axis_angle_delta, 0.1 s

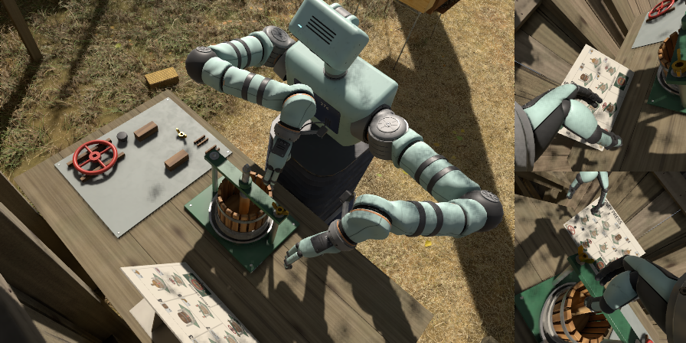R 434 111 244, 2 2 -100, 95 32 2, 34, tips 13 16 104, 17 62 105, 3 62 105. L 543 315 259, 0 0 -100, -91 42 0, 66, tips 13 0 105, 17 -79 106, 4 -79 105. Base. Camera 870 415 1042, -43 -36 -83, -73 68 8

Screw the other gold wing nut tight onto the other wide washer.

right position: -1.2 -5.1 -0.2; rotation: -0.12 0.13 0.98 6.1; thumb: 0.0 0.0 0.0; index: 0.0 0.0 0.0; middle: 0.0 0.0 0.0
left position: 0.0 0.0 0.0; rotation: 0.94 0.19 0.29 0.1; thumb: 0.0 0.0 0.0; index: 0.0 0.0 0.0; middle: 0.0 0.0 0.0
base: 0.0 0.0 0.0
